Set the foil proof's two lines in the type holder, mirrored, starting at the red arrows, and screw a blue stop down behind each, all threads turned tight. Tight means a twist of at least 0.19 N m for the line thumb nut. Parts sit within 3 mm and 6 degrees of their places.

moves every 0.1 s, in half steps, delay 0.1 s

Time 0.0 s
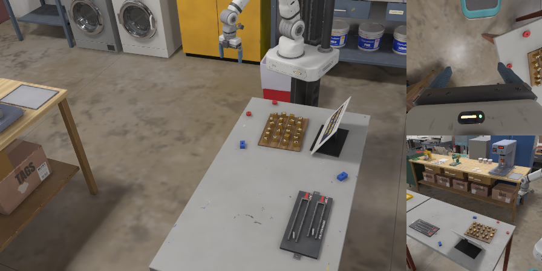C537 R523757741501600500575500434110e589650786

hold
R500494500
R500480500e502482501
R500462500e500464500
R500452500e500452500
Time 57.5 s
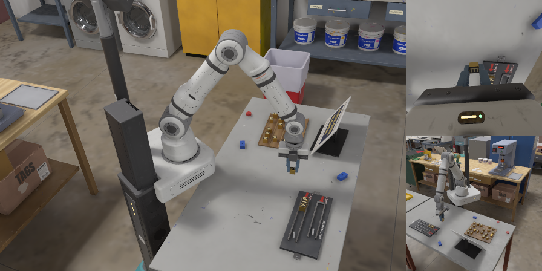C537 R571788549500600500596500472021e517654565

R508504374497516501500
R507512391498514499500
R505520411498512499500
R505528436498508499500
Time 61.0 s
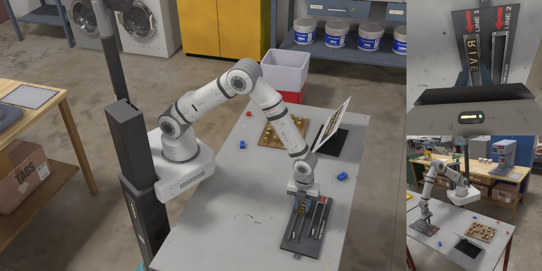C537 R573802516500600500591500458027e525669543

R513442574
R517460607500504500500
R521478627500504500500
R523492634500504500500
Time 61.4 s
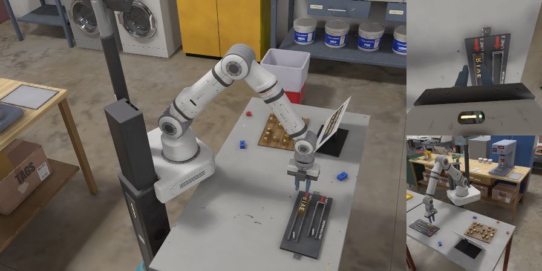C537 R576791532500600500590500456027e522661553

R524498637500504500500
R524500637502504501500
R524500637502504501500
R524500637503504499500
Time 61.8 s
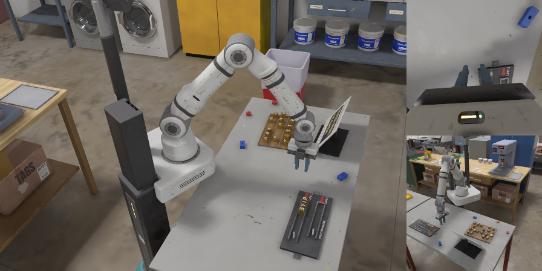C537 R581791560500600499589500454027e524658569

R523500639501504498500
R523500639500504500500
R524500637502504501500
R524500637502504501500
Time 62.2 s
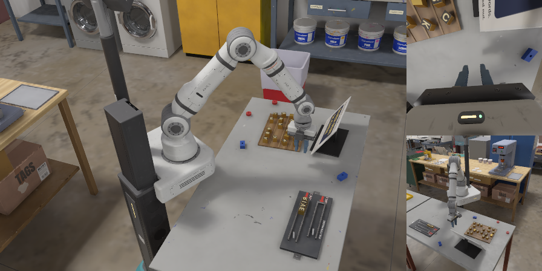C537 R586791589500600499587500451027e526660584

R522500636503504499500
R522500636501504498500
R524500637502504501500
R523500634502504501500
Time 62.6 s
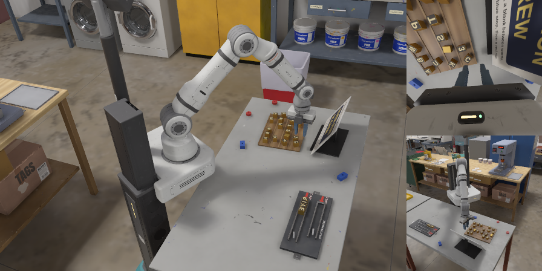C537 R592791617500600499586499448027e529664599

R521502632502504501500
R519506620501504498500
R518514603501504498500
R514524577
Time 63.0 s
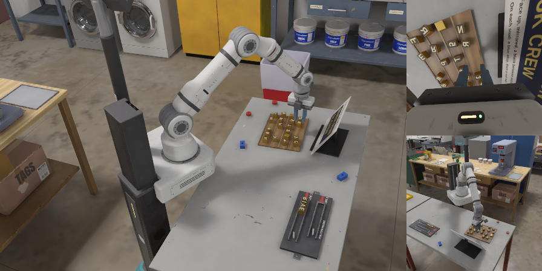C537 R596792643500600499584500446027e531671613

R509532549502502501500
R506532527
R503528511
R501522503
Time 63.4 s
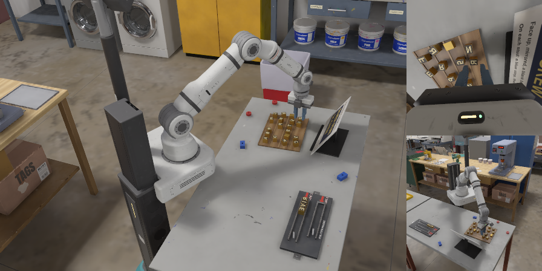C537 R598798653500600500583500445027e534679620

R500512500
R500504500
R498502499
hold
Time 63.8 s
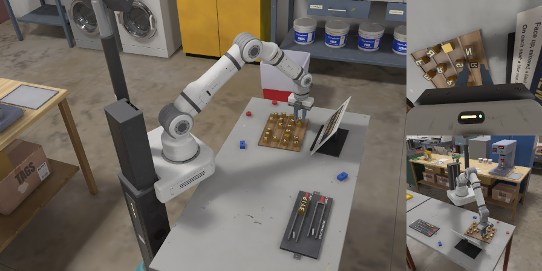C537 R598800653500600500583500445027e535681620

hold
hold
R500502500500504500500
R500506500500508500500
R500516500
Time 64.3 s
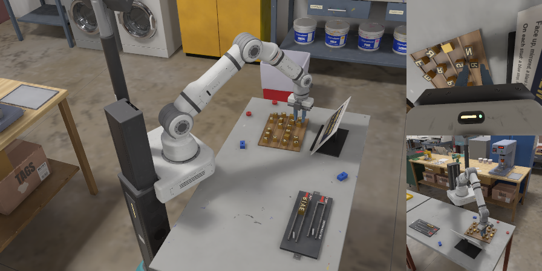C537 R598801653500600500582500443027e535681620

R500522500500504500500
R500524500
R500518500
R500510500
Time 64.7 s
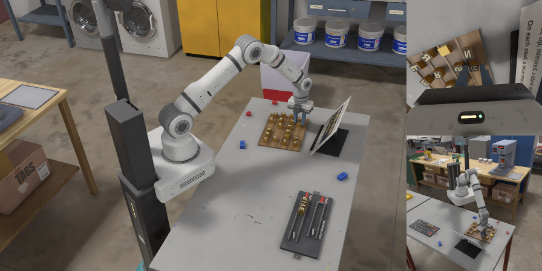C537 R598805653500600500581500441027e536684621

R500504500
R500502500
R498500499500500500484
hold
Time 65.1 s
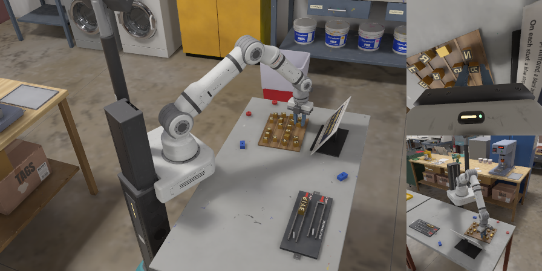C537 R598806653500600500581500441027e537685621

hold
R500500500
hold
hold
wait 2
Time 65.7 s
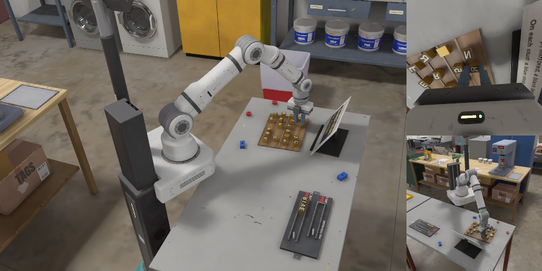C537 R598806653500600500581500441021e536685621

R500492500
R501482498
R499456496
R496436486
R492424461500498500500
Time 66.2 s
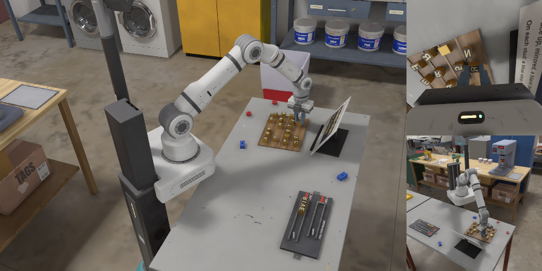C537 R598803652500600500581500441021e535682621

R487432430
R483450399500496500500
R479472381500496500500
R475488372500494500500
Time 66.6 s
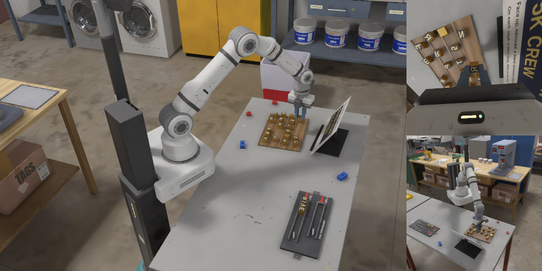C537 R596789640500600500582500443021e530670612

R476496370
R477500368497494501500
R477500368
R477500368498494499500
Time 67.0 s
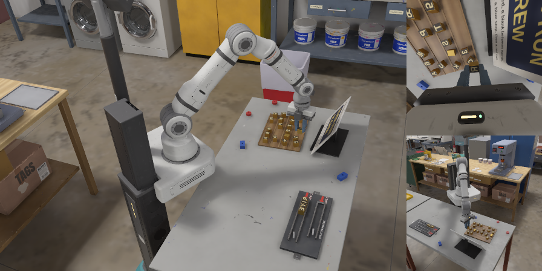C537 R590788613500600500584500446021e527662598

R477498368
R476498370500496500500
R476500370499494502500
R477500368
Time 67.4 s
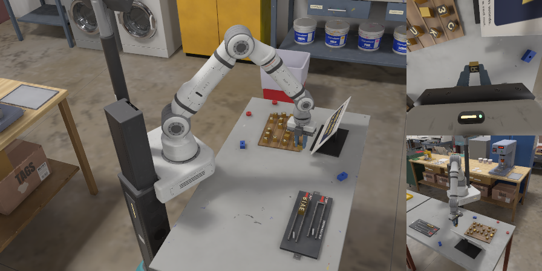C537 R585788586500600500586500449021e524658584

R477500368498496499500
R476498370498494499500
R476498370
R479498368498496499500
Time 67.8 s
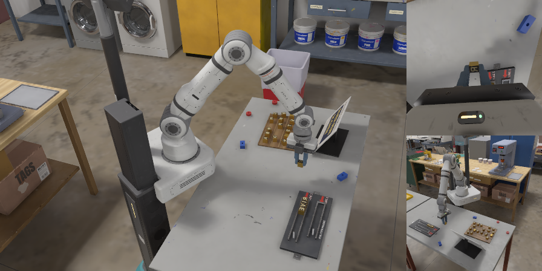C537 R580788559500600500588500452021e522656570

R479500368500494500500
R477502372499494502500
R478504377497496501500
R480512390498496499500
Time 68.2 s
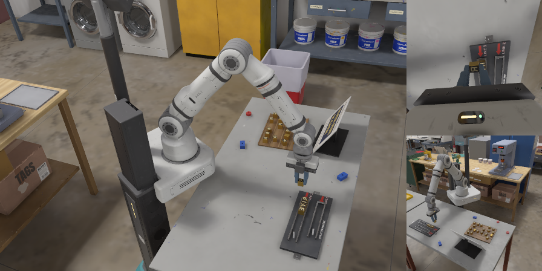C537 R575788532500600501589500455021e519658556

R484518408498496499500
R488526435
R493532458
R497536478
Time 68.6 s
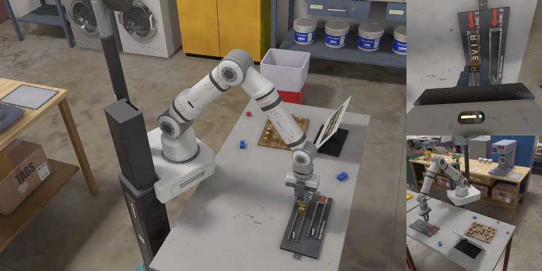C537 R571791513500600500591500458021e519662545

R501536492
R500530500
R502524501
R500514500
